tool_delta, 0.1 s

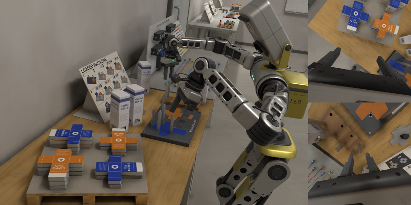R 135 602 1748, 0 100 0, -73 0 -69, 36. L 126 506 1035, -37 93 -6, -17 0 99, 110. Base. Camera 771, 4 40 91, 100 -9 0

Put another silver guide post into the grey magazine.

R501500507500500500500 L500500500 B500500500
